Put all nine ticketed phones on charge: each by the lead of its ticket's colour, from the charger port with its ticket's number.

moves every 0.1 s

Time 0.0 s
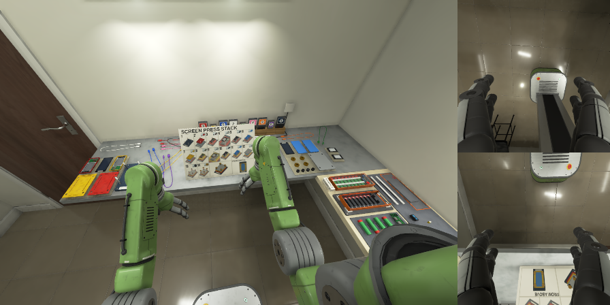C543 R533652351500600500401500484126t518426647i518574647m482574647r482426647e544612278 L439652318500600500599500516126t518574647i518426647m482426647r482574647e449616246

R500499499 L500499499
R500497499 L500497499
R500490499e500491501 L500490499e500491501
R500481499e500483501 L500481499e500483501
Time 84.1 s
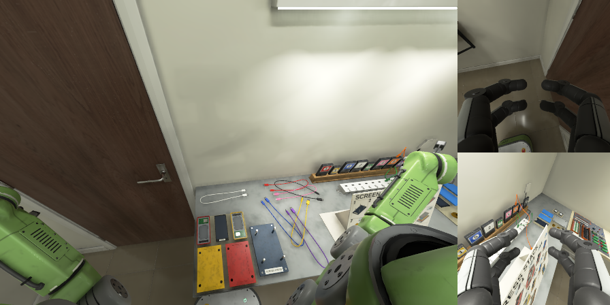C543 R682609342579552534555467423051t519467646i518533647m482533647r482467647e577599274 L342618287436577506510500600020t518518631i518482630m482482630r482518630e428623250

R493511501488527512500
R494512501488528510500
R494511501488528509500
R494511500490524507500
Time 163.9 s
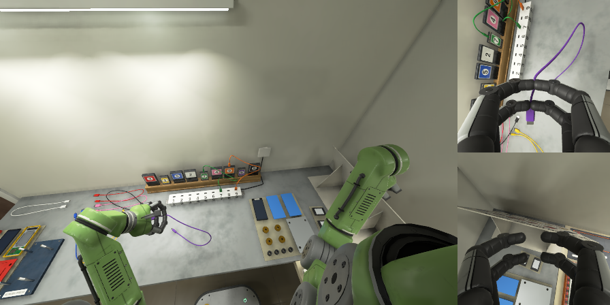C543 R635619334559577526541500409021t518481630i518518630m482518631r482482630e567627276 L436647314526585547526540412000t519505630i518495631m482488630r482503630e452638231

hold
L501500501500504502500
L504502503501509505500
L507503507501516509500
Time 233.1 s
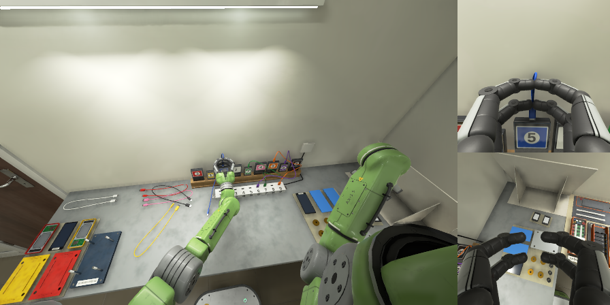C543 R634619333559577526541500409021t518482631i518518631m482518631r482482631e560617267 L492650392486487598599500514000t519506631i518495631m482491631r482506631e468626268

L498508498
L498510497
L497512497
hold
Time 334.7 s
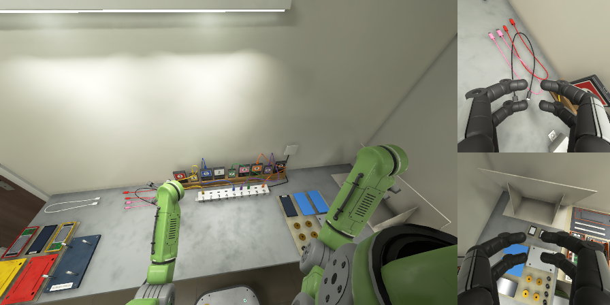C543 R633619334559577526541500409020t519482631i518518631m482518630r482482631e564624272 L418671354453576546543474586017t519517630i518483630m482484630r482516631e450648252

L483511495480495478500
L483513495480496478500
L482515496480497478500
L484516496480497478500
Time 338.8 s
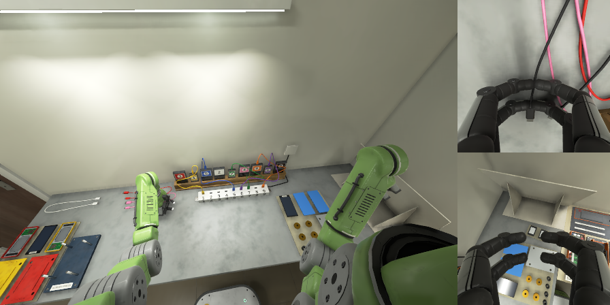C543 R633619334559577526541500409020t519482631i518518631m482518630r482482631e564624272 L410702349499600500504500600000t519508631i518494631m482488630r482504631e436638276

Lr500495497
hold
Lr500495497
hold
hold
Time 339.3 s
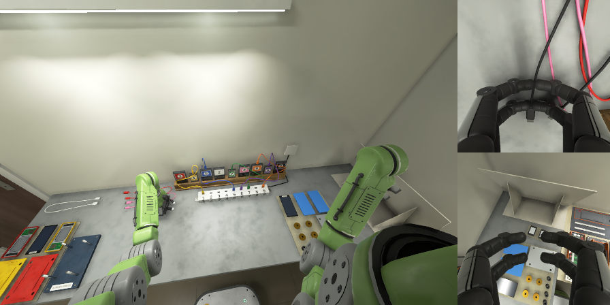C543 R633619334559577526541500409020t519482631i518518631m482518630r482482631e564624272 L410702349499600500504500600000t519508631i518494631m482488630r482504630e436638276

L500499498
L500496498
L500489499m500506497
L499482499t500495497i500507496
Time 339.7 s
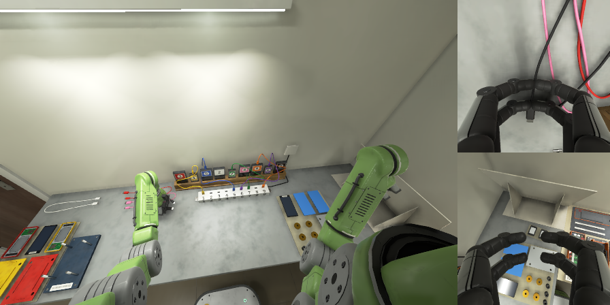C543 R633619334559577526541500409020t519482631i518518631m482518630r482482631e564624272 L411699348500600500504500600000t519508631i518494631m482489630r482504630e436638275

L498478497i500508495m500507497r500494496
L495476495501499500500t500494496i500509494m500507496r500493495
L490468493505498502500i500510494m500508496r500492495
L483459491509497503500t500493496m500509496
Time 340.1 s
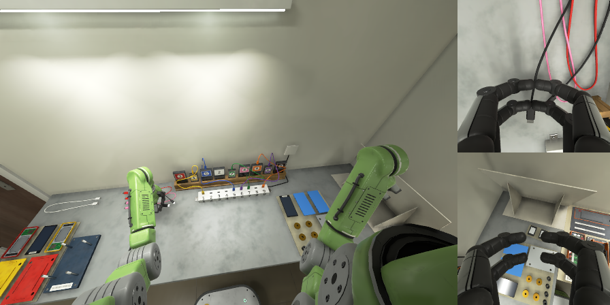C543 R633619334559577526541500409020t519482631i518518631m482518630r482482631e564624272 L407688347498600505502495600000t519508631i518494631m482489630r482504630e436639273

L475455489511496504500t500493495i500511493m500510495r500491494
L467455488511495505500t500492495i500512492m500510494r500490493
L460459488510495506500i500513492m500511494r500489493
L456463487509496506500t500491494i500514491m500512493r500488492
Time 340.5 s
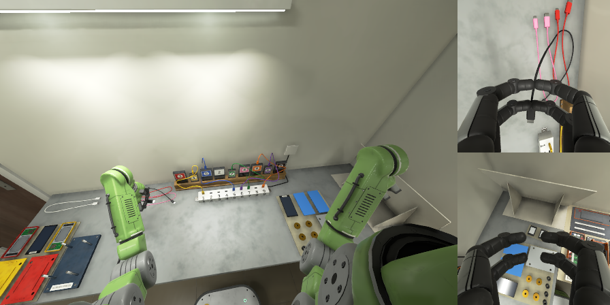C543 R633619334559577526541500409020t519482631i518518631m482518630r482482631e564624272 L393670343490597520497479598000t519507631i518494631m482489630r482504630e433640268

L453467487507496507500m500513492r500487491
L452469487507496507500t500490493i500515490
L453469487507496507500i500516489m500514491r500486490
L453467488507496507500t500489493i500517489m500515491r500485490
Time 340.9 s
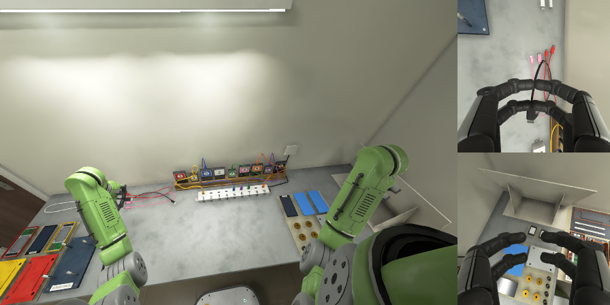C543 R633619334559577526541500409020t519482631i518518631m482518630r482482631e564624272 L374657338480593529494469595000t519507631i518494631m482489630r482504630e427638266

L455465489507496507500t500489492i500517488m500516490r500484489
L457462489507497507500t500488491i500518487r500484488
L461459490507497507500t500487491i500519486m500517489r500483487
L464455491508497508500i500520486m500518488r500482487
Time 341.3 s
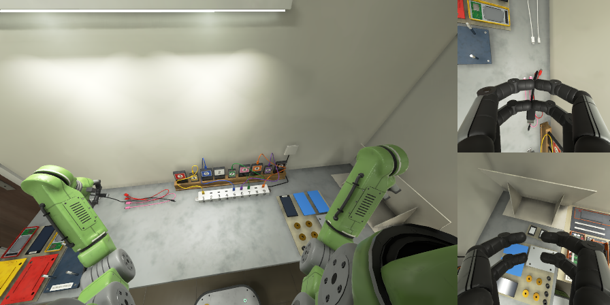C543 R633619334559577526541500409020t519482631i518518631m482518630r482482631e564624272 L356641334469588537493459591000t519507631i518494631m482489630r482504630e419634267

L468452491509497508500t500487490i500520485r500481486
L473449491509498508500t500486490i500521484m500520487
L480446490509498507500t500486489i500522483m500520486r500480484
L487445488510498507500t500485489i500523483m500521486r500479484
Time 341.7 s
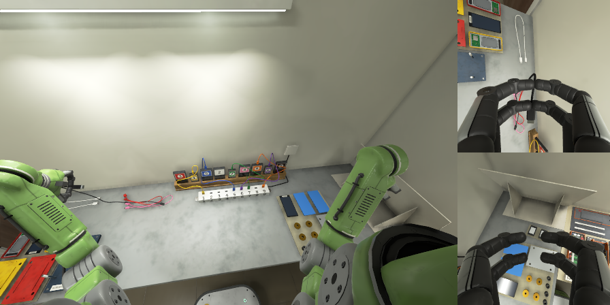C543 R633619334559577526541500409020t519482631i518518631m482518630r482482631e565624272 L346620331459579547495447585000t519507631i518494631m482489630r482504630e411628268

L495443487511499508500i500523482m500522485r500479483
L501443486511499508500t500484488i500524482r500478483
L508443485511500508500i500525481m500523484r500477482
L511445484511500508500t500483487i500525480m500524483r500477481
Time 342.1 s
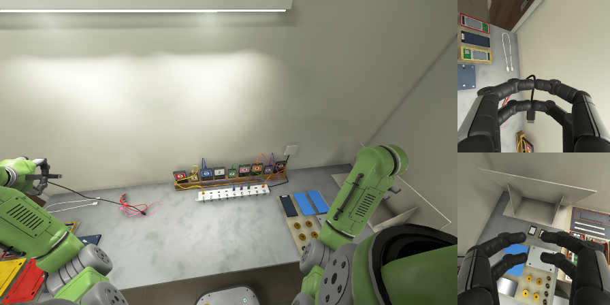C543 R633619334559577526541500409020t519482631i518518631m482518630r482482631e564624272 L346596326451565558502434575000t519507631i518494631m482489630r482504631e407624267

L514446484511500508500i500526479m500524482r500476480
L515447485511500508500t499482486i500526478m500525481r500475479
L514453486510501507500i500527478
L512461489508501506500t500482485i500528477m500526480r500474478
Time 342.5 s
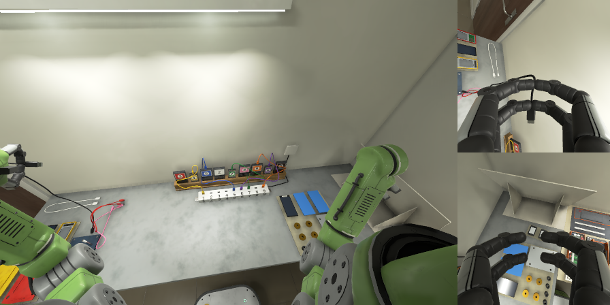C543 R633619334559577526541500409020t519482631i518518631m482518630r482482631e564624272 L352576321445550567510424565000t518506631i518494631m482489630r482504631e404619266

L509472491505500505500t500481484i500528476m500527479r500474477
L506480494504500504500i500529475r500473476
L503490496m500528478
L501496498t500480483i500530474m500529477r500472475
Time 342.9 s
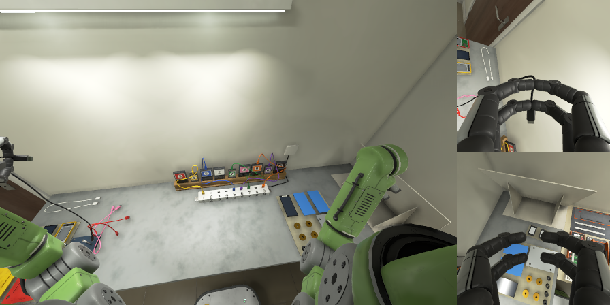C543 R633619334559577526541500409020t519482631i518518631m482518630r482482631e564624272 L353569319443545569513422561000t518506631i518494631m482489630r482504631e402616266

Li500530473m500529476r500472474
Lt500479482i500530472r500471473
Li500531471m500530475
Lt500478481m500531474r500470472
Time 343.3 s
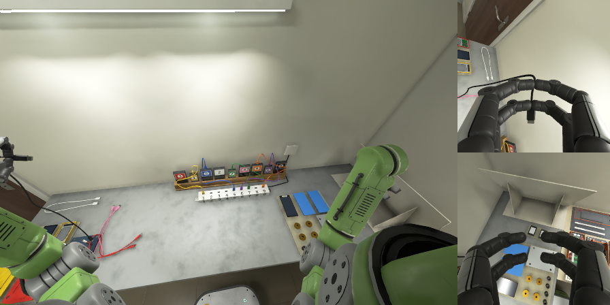C543 R633619334559577526541500409020t519482631i518518631m482518630r482482631e564624272 L353569319443545569513422561000t518506631i518494631m482489630r482504631e402616266

L502499498t500478480i500532469m500531473r500470470
L503500498r500469470
Lt500477479i500533468m500532472r500469469
Li500533467m500533471r500468468
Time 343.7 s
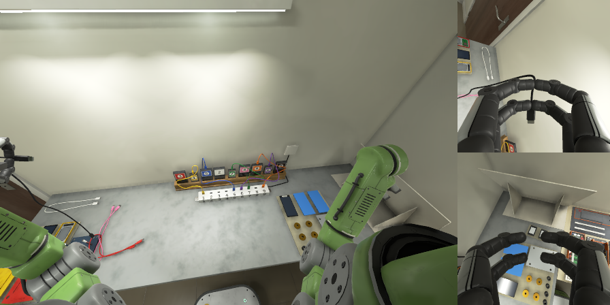C543 R633619334559577526541500409020t519482631i518518631m482518630r482482631e564624272 L354569319443545569513422561000t518506631i518494631m482489630r482504631e403616266

L500499499i500534466m500533470
Lt500476478r500467467
Li500534465m500534469r500467466
Lt500475477i500535464m500534468r500467465
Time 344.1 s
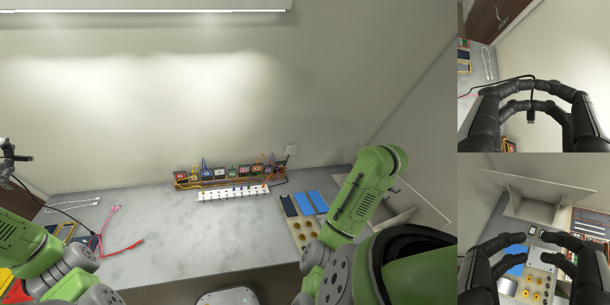C543 R633619334559577526541500409020t519482631i518518631m482518630r482482631e564624272 L354569319443545569513422561000t518506631i518494631m482489630r482504631e403616266

Lm500535467
Li500535463
Lt500475476
hold
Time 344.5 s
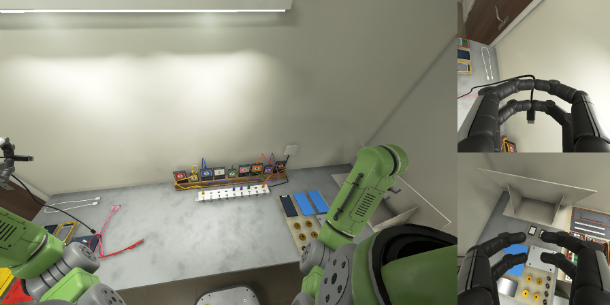C543 R633619334559577526541500409020t519482631i518518631m482518630r482482631e564624272 L354569319443545569513422561000t518506631i518494631m482489630r482504631e403616266

hold
hold
hold
Lr500466464
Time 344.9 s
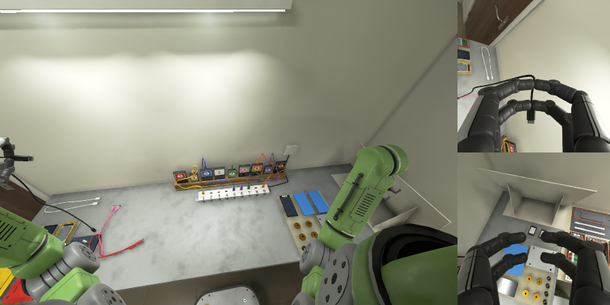C543 R633619334559577526541500409020t519482631i518518631m482518630r482482631e564624272 L354569319443545569513422561000t518506631i518494631m482489630r482504631e403616266

hold
hold
hold
hold
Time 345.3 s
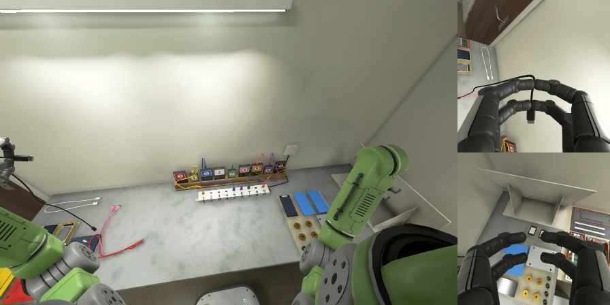C543 R633619334559577526541500409020t519482631i518518631m482518630r482482631e564624272 L354569319443545569513422561000t518506631i518494631m482489630r482504631e403616266

hold
hold
hold
hold
